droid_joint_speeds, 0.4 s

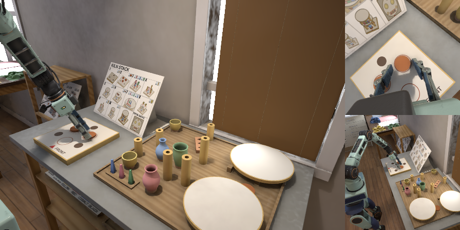R joints -55 62 -8 79 -29 39 103, 506 382 56, 36 -22 -91, -50 -87 1, 68. Torso joints 427. Base. Camera 55 -403 539, 73 52 -44, 59 -81 2

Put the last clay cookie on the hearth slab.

[0.18, -0.35, 0.06, 0.35, -0.09, -0.06, -0.11, 0.51, 0.000, 0.000, 0.000, 0.000]
